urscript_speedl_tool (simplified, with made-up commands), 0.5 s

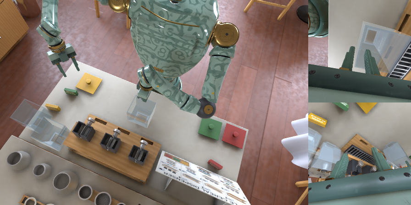R -336 890 573, 23 91 -35, 83 0 55, 56. L 27 973 487, 0 100 0, -38 0 -92, 24. Base. Camera 1153, 6 90 43, 100 -7 0

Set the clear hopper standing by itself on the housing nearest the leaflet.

right: speedl(in_tool([0.000, 0.000, 0.000, 0.00, 0.00, 0.00]), a=5)
right: rq_move(125)
left: speedl(in_tool([0.000, 0.000, 0.085, 0.00, 0.00, 0.00]), a=5)
left: rq_move(199)
set_base([0.000, 0.000, 0.000])
